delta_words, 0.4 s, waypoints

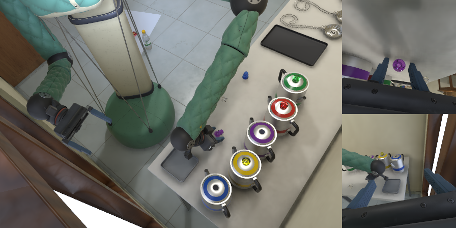R -353 700 349, 86 30 -42, -43 -5 -90, 110. L 26 963 445, 58 73 37, -55 0 84, 45. Camera 981, -14 86 49, 99 16 0

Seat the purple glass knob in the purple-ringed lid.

R right 0 tipaway 0 L up 3 tipaway 0 close 45
